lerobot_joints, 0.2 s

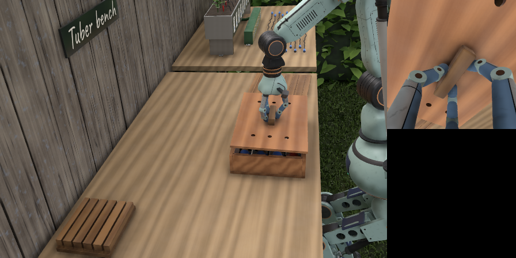R joints -30 -5 121 -7 55 23, 291 162 127, -1 -1 -100, 98 18 -1, 37, tips 0 -14 149, 28 18 147, -27 18 147. Torso joints 156. Base. Camera -30 1434 846, 38 -77 -50, -91 -40 -9
{"j1.pos": -29.8, "j2.pos": -5.2, "j3.pos": 121.5, "j4.pos": -7.2, "j5.pos": 54.9, "j6.pos": 23.2, "grip.pos": 26, "thumb_x.pos": 0.0, "thumb_y.pos": -14.4, "thumb_z.pos": 149.3, "index_x.pos": 27.8, "index_y.pos": 17.7, "index_z.pos": 146.7, "middle_x.pos": -27.4, "middle_y.pos": 18.1, "middle_z.pos": 146.6, "t1.pos": 155.8, "forward.pos": 0.0, "left.pos": 0.0, "turn_left.pos": 0.0}

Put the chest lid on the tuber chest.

{"j1.pos": -29.3, "j2.pos": -4.6, "j3.pos": 121.5, "j4.pos": -7.1, "j5.pos": 54.1, "j6.pos": 23.2, "grip.pos": 16, "thumb_x.pos": 0.0, "thumb_y.pos": 2.4, "thumb_z.pos": 141.4, "index_x.pos": 26.8, "index_y.pos": 6.2, "index_z.pos": 144.7, "middle_x.pos": -25.8, "middle_y.pos": 6.2, "middle_z.pos": 144.3, "t1.pos": 155.8, "forward.pos": 0.0, "left.pos": 0.1, "turn_left.pos": 0.0}
